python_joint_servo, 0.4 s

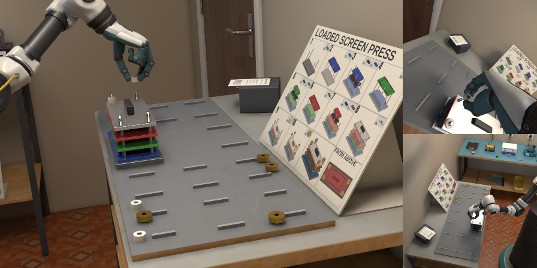R joints 29 2 95 -20 -93 32, 544 -306 1027, 0 1 -100, 77 -64 0, 12, tips 15 31 124, 24 58 125, 6 60 125, -10 43 56, -22 42 51. Torso joints 442. Base. Camera -453 -1275 1327, 75 58 -32, 60 -80 -7
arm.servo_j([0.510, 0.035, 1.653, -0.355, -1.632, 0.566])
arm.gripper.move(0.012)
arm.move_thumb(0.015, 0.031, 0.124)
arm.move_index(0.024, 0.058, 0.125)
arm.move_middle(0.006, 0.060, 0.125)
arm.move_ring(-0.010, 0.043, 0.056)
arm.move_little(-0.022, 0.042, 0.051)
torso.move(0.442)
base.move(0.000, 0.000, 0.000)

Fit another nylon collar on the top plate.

arm.servo_j([0.492, 0.033, 1.638, -0.357, -1.600, 0.578])
arm.gripper.move(0.000)
arm.move_thumb(0.016, 0.041, 0.122)
arm.move_index(0.023, 0.054, 0.125)
arm.move_middle(0.006, 0.056, 0.124)
arm.move_ring(-0.011, 0.042, 0.057)
arm.move_little(-0.021, 0.042, 0.052)
